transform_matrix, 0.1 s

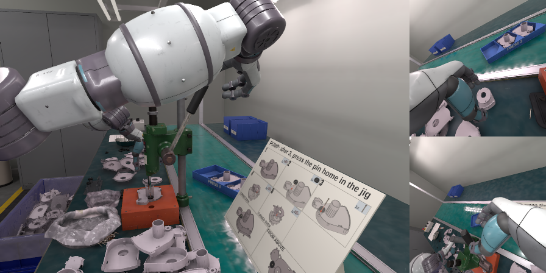R 947 -224 1203, -45 79 -42, 88 31 -36, 56, tips 21 20 153, 30 96 155, 6 96 154. L 781 207 847, 1 -1 -100, -90 -45 0, 74, tips 21 -11 153, 33 -105 155, 9 -105 155. Base. Camera 724 -904 1231, 26 94 -23, 96 -27 1
right matrix: 0.154 0.881 -0.447 0.947 0.532 0.307 0.789 -0.224 0.832 -0.359 -0.422 1.203; gripper: 0.056; thumb: 0.021 0.020 0.153; index: 0.030 0.096 0.155; middle: 0.006 0.096 0.154
left matrix: 0.445 -0.895 0.008 0.781 -0.895 -0.445 -0.013 0.207 0.015 -0.001 -1.000 0.847; gripper: 0.074; thumb: 0.021 -0.011 0.153; index: 0.033 -0.105 0.155; middle: 0.009 -0.105 0.155
base: 0.000 0.000 0.000

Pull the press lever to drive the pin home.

right matrix: 0.154 0.881 -0.447 0.947 0.532 0.308 0.789 -0.225 0.832 -0.360 -0.421 1.203; thumb: 0.022 0.020 0.153; index: 0.030 0.096 0.154; middle: 0.006 0.096 0.155
left matrix: 0.437 -0.900 -0.001 0.782 -0.900 -0.437 0.002 0.213 -0.002 0.000 -1.000 0.841; thumb: 0.021 -0.010 0.153
